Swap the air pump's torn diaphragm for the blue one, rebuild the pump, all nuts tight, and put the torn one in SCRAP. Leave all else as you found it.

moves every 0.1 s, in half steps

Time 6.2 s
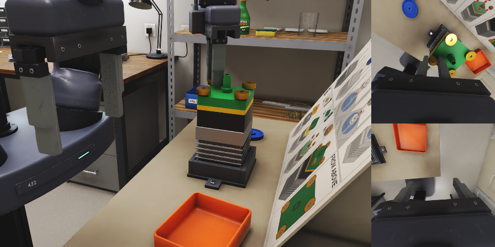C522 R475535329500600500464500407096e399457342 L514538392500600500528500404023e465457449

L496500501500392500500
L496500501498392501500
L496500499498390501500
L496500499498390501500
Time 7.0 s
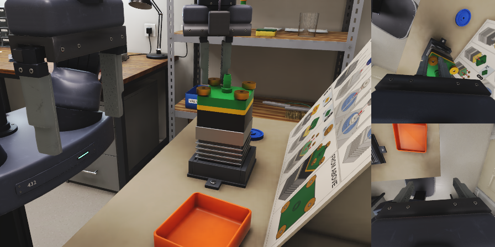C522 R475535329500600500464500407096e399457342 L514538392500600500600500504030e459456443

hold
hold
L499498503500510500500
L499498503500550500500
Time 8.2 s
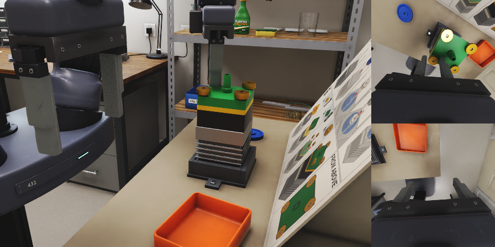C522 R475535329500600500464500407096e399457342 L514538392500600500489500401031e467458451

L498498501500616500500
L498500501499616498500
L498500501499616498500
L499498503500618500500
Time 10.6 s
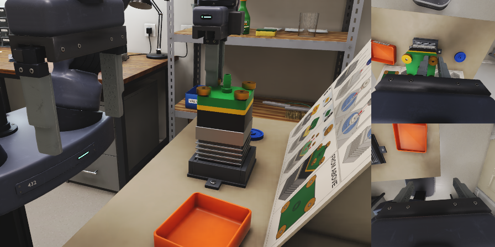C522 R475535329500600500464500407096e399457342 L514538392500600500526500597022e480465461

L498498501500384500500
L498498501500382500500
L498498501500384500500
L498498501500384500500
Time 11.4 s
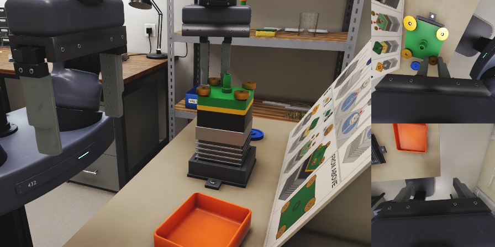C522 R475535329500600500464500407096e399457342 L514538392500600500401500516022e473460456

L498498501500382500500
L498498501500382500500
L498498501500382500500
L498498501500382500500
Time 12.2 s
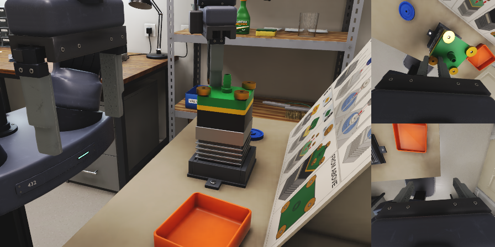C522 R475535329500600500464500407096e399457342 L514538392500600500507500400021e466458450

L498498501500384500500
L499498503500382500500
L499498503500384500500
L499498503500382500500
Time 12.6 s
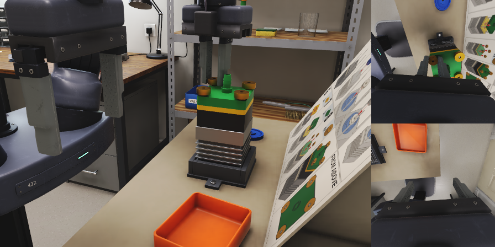C522 R475535329500600500464500407096e399457342 L514538392500600500588500452021e462457446

L499498503500390500510e477498477
L499498503500434500500
L499498503500476500500
hold
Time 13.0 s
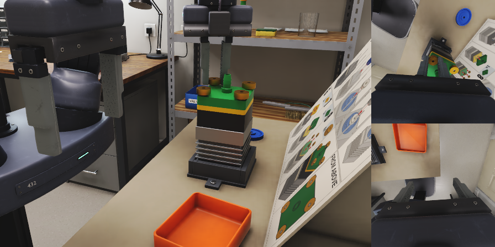C522 R475535329500600500464500407096e399457342 L514538392500600500600500503021e459457443

L499498503500500500500
L498498501
hold
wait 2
L498498501500550500500
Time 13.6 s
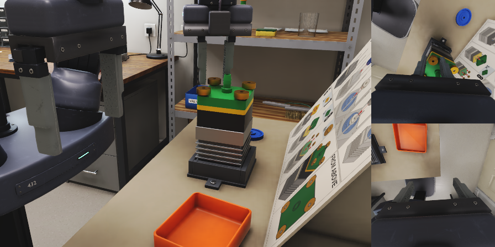C522 R475535329500600500464500407096e399457342 L514538392500600500600500504031e459457443

L498498501499600498500
L499498503499614498500
L497498503500616500500
L499500503500616500500
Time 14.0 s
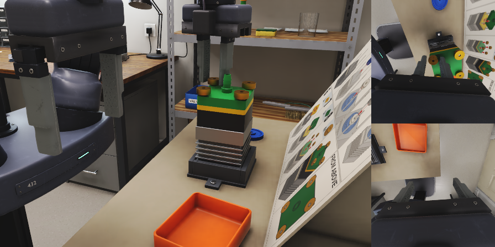C522 R475535329500600500464500407096e399457342 L514538392500600500578500438031e462457447

L499500503500618500500
L498498501500618500500
L498498501500616500500
L499500503500618500500
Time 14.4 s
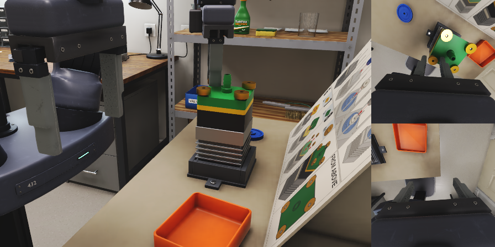C522 R475535329500600500464500407096e399457342 L514538392500600500500500400031e466458451

L499500503500616500500
L498498501500618500500
L498498501500616500500
L498500501499618498500
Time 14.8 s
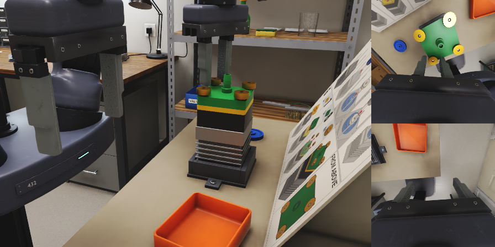C522 R475535329500600500464500407096e399457342 L514538392500600500415500447031e470459454

L498500501499616498500
L499498503500616500500
L499498503502618499500
L498500501500620500500
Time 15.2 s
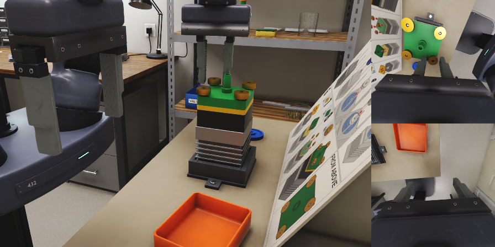C522 R475535329500600500464500407096e399457342 L514538392500600500406500534031e474461457

L498500501500616500500
L499498503500618500500
L498498501500616500500
L498498501499618498500
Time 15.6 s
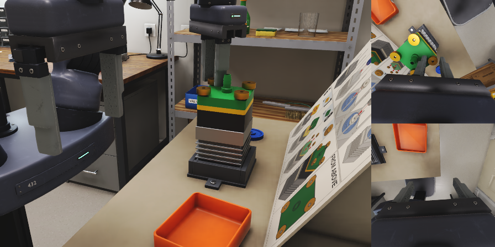C522 R475535329500600500464500407096e399457342 L514538392499600500466499594031e477463459

L498498501499618498500
L499498503500618500500
L499500503500612500469
L498500501500570500500
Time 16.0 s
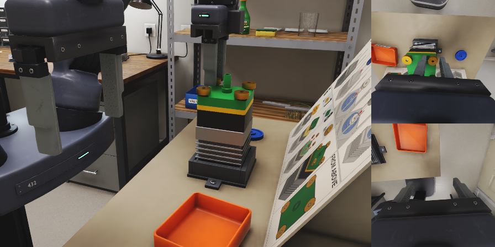C522 R475535329500600500464500407096e399457342 L514538392500600500541500591031e481465462

L498500501500524500500
hold
L498498501500500500500
hold
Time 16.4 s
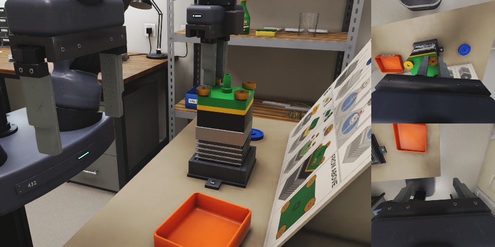C522 R475535329500600500464500407096e399457342 L514538392500600500559500580022e481466462

L498498501500492500500
L498498501500450500500
L498498501500406500500
L498498501500386500500
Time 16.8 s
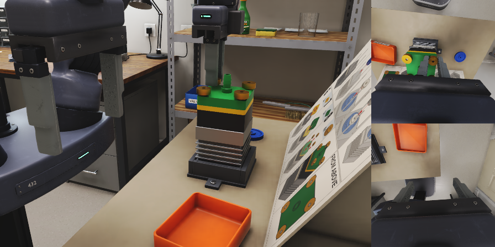C522 R475535329500600500464500407096e399457342 L514538392500600500537500593021e480465461

L498498501500382500500
L498498501500382500500
L499498503500384500500
L499498503500382500500
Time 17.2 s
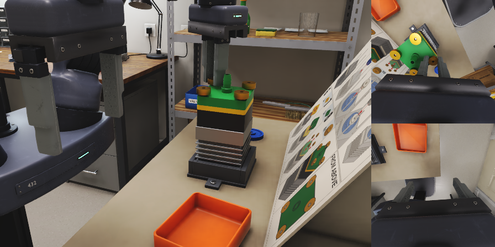C522 R475535329500600500464500407096e399457342 L514538392500600500451500587021e476462459

L499498503500380500500
L499498503500380500500
L499498503500384500500
L497498503500384500500
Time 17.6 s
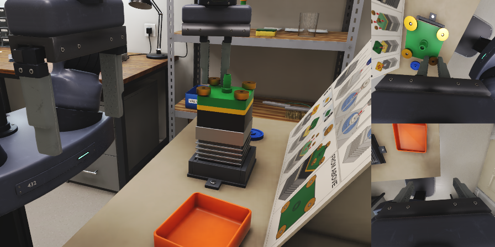C522 R475535329500600500464500407096e399457342 L514538392500600500401500515021e473461456

L497498503500384500500
L497498503500382500500
L497498503500380500500
L497498503500382500500
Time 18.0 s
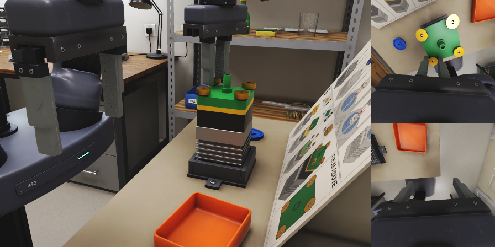C522 R475535329500600500464500407096e399457342 L514538392500600500435500424021e469459453

L496498501500384500500
L496498501500382500500
L496498501500382500500
L496498501500382500500
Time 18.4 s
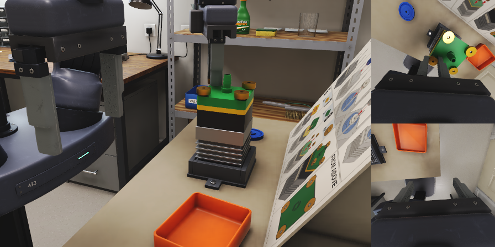C522 R475535329500600500464500407096e399457342 L514538392500600500518500402021e465458450

L496498501500382500500
L496498501500380500500
L496498501500380500500
L496498501500382500500
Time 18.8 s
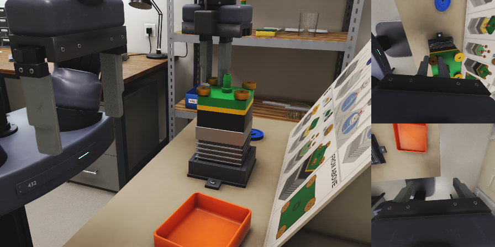C522 R475535329500600500464500407096e399457342 L514538392500600500582500443021e462457447

L496498501498392501510
L498498501498434501500
L498498501500478500500
L498498501500496500500
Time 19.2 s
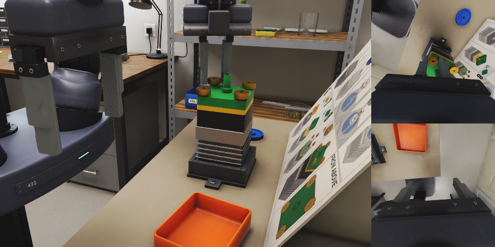C522 R475535329500600500464500407096e399457342 L514538392500600500600500503031e459456444

hold
hold
L498498501500510500500
L498498501500550500500
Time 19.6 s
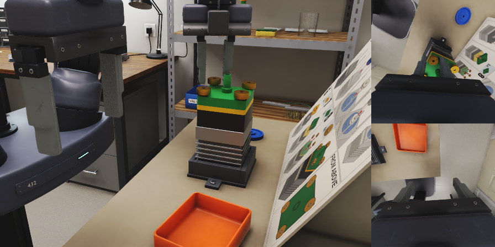C522 R475535329500600500464500407096e399457342 L514538392500600500600500496031e459457444

L499500503500594500500
L499500503500614500500
L499498503500618500500
L498498501500618500500
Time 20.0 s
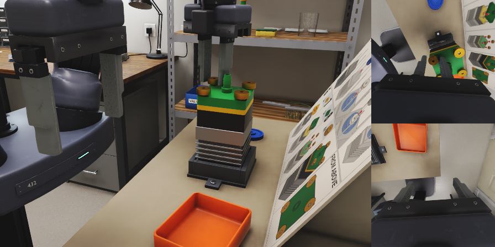C522 R475535329500600500464500407096e399457342 L514538392500600500563500422031e463457448

L498498501500618500500
L498498501500618500500
L499498503499618498500
L499500503500618500500
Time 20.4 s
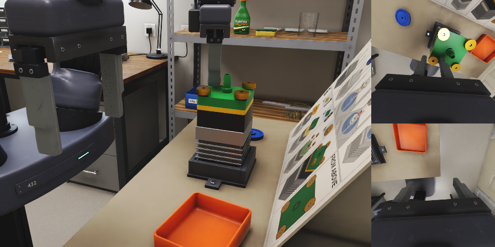C522 R475535329500600500464500407096e399457342 L514538392500600500478500402031e467458452

L498500501500618500500
L498500501500618500500
L498498501500618500500
L498498501500616500500
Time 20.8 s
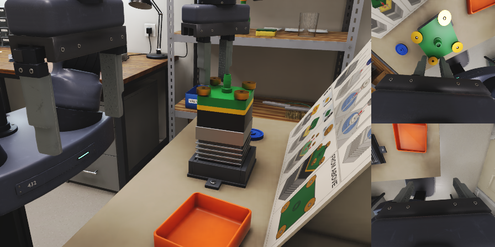C522 R475535329500600500464500407096e399457342 L514538392500600500410500457031e470460455

L498498501500618500500
L498500501500616500500
L498500501500618500500
L499498503500620500500
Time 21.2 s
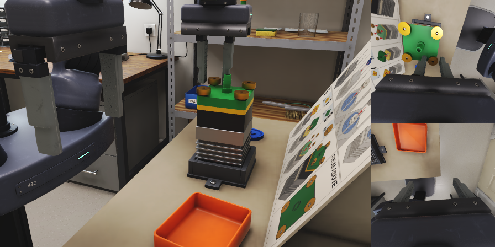C522 R475535329500600500464500407096e399457342 L514538392499600500410499544031e474461457

L499498503500620500500
L498498501499616498500
L498498501499618498500
L499500503500616500500
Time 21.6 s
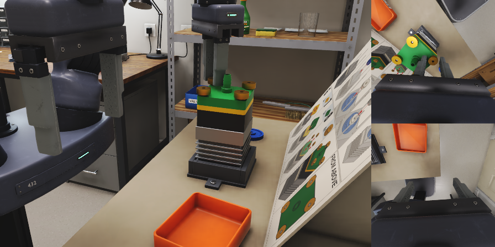C522 R475535329500600500464500407096e399457342 L514538392500600500466500594031e477463460

L499500503500618500500
L498498501500618500500
L498498501500612500469
L498500501500568500500
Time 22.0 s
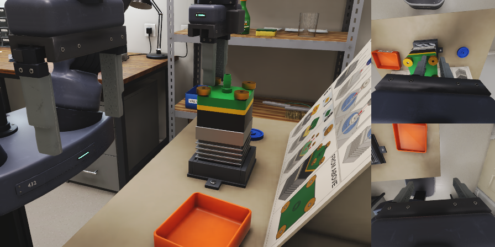C522 R475535329500600500464500407096e399457342 L514538392500600500556500583031e481466462

L498500501500522500500
hold
hold
hold
hold
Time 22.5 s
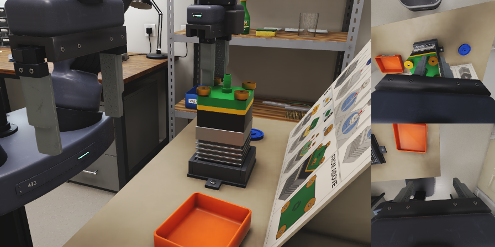C522 R475535329500600500464500407096e399457342 L514538392500600500560500580031e482466462

hold
hold
hold
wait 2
L498498501500450500500
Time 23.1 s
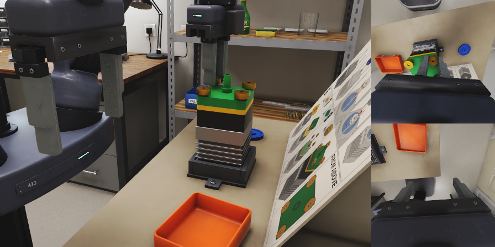C522 R475535329500600500464500407096e399457342 L514538392500600500559500580022e482466462

L498498501500400500500
L498498501500382500500
L498498501500386500500
L498498501500384500500
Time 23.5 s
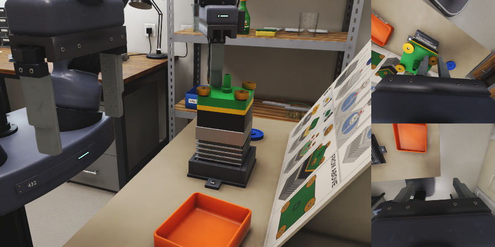C522 R475535329500600500464500407096e399457342 L514538392499600500482500598022e478464460

L498498501500382500500
L498498501500382500500
L498498501500384500500
L498498501500382500500
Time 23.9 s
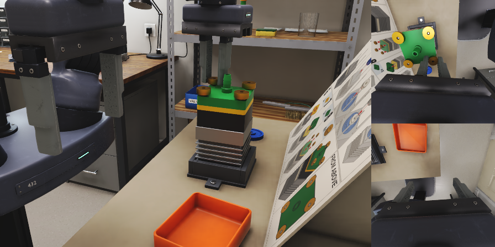C522 R475535329500600500464500407096e399457342 L514538392500600500412500547022e475462458

L498498501500384500500
L496498501500382500500
L496498501500384500500
L496498501500382500500
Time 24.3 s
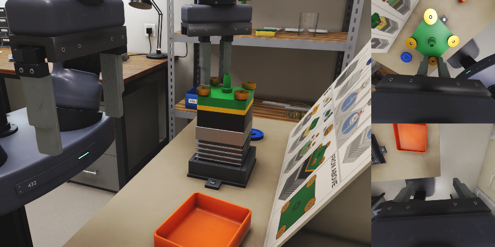C522 R475535329500600500464500407096e399457342 L514538392500600500408500462022e471460455

L496498501501380502500
L496498501501382502500
L498498501500380500500
L498498501500382500500
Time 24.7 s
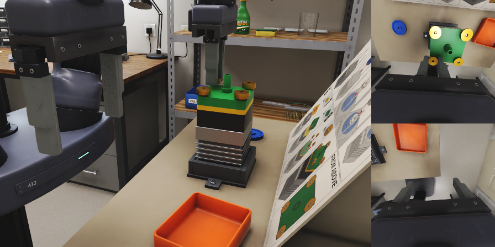C522 R475535329500600500464500407096e399457342 L514538392500600500474500404021e467458452

L498498501500382500500
L498498501500380500500e479494478
L498498501500384500500
L498498501500384500500
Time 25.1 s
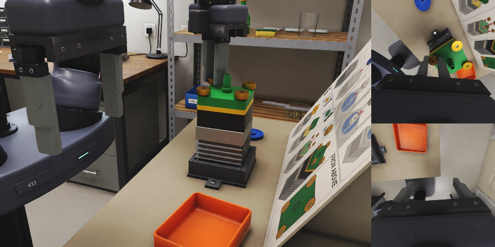C522 R475535329500600500464500407096e399457342 L514538392500600500558500419021e463457448

L499498503500380500500
L499498503500382500500
L499498503500388500510
L498498501500432500500
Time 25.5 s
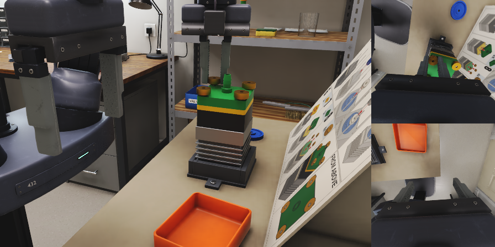C522 R475535329500600500464500407096e399457342 L514538392500600500600500493021e459457444

L498498501500476500500
hold
hold
hold
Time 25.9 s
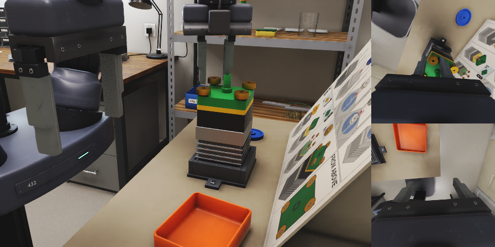C522 R475535329500600500464500407096e399457342 L514537392500600500600500504031e459457443

L499498503500510500500
L499498503500548500500
L499498503500590500500
L499500503500608500500
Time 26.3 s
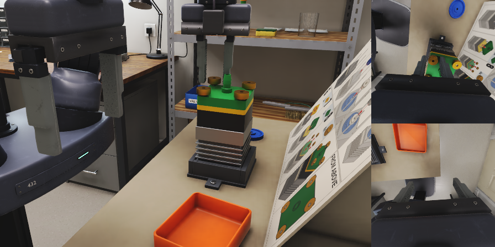C522 R475535329500600500464500407096e399457342 L514537392500600500595500468031e461457445

L499500503500610500500
L498498501500612500500
L498498501500610500500
L499498503500614500500
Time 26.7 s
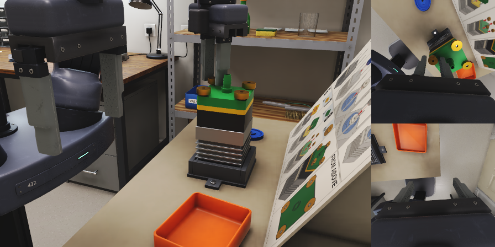C522 R475535329500600500464500407096e399457342 L514537392500600501549500413031e464457449

L499498503500614500500
L498498501498612501500
L498500501500614500500
L498500501500612500500
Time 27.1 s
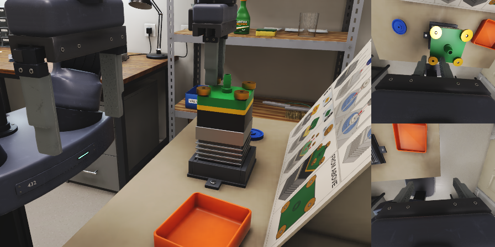C522 R475535329500600500464500407096e399457342 L514537392500600500465500406031e468459453

L498500501500610500500
L499498503500612500500
L497498503500614500500
L498498501499612498500
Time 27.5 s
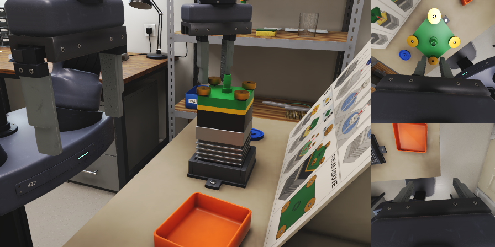C522 R475535329500600500464500407096e399457342 L514537392500600500403500475031e471460455

L498500501500612500500
L498500501500614500500
L498500501500612500500
L499498503500614500500
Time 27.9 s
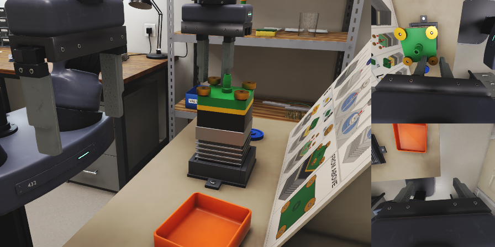C522 R475535329500600500464500407096e399457342 L514538392500600500418500557031e475462458

L499498503499612498500
L498498501499612498500
L498498501500604500469
L498500501500564500500
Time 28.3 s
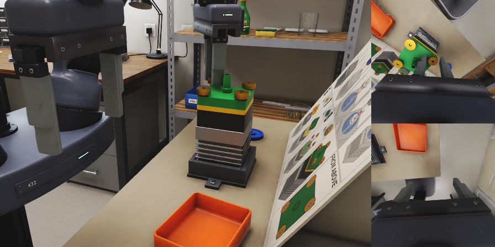C522 R475535329500600500464500407096e399457342 L514537392500600500486500599031e478464460

L498500501500524500500
hold
hold
hold
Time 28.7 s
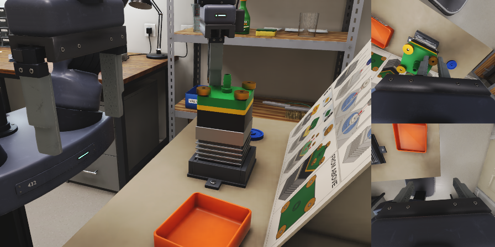C522 R475535329500600500464500407096e399457342 L514538392500600500497500600021e479464460

L499498503500490500500
L499498503500450500500
L499498503500408500500
L499498503500390500500
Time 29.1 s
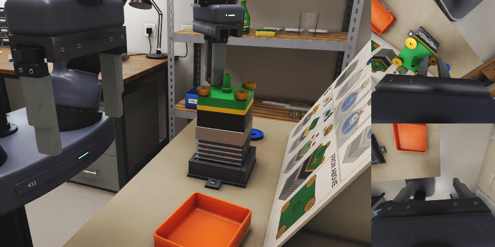C522 R475535329500600500464500407096e399457342 L514538392500600500471500596021e477463459

L499498503500384500500
L499498503500382500500
L499498503500384500500
L499498503500384500500
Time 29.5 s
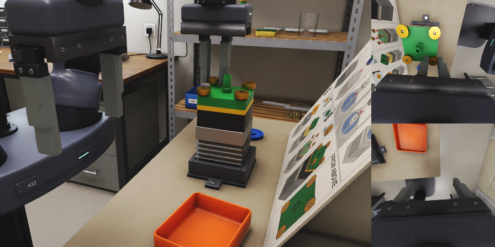C522 R475535329500600500464500407096e399457342 L514538392500600500408500539021e474461457

L497498503500384500500
L497498503500384500500
L497498503500386500500
L497498503500386500500
